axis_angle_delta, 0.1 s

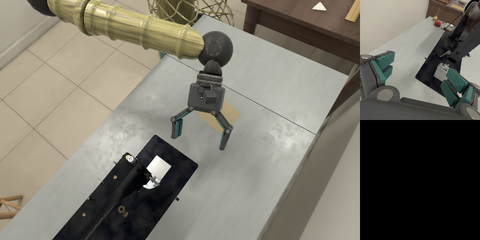R 633 -807 887, 31 -75 -58, -94 -34 -6, 112. Camera 768 -964 1450, -34 29 -90, 79 60 -11

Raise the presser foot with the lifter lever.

position: 0.4 -2.9 -1.2; rotation: 0.40 0.27 -0.88 9.1
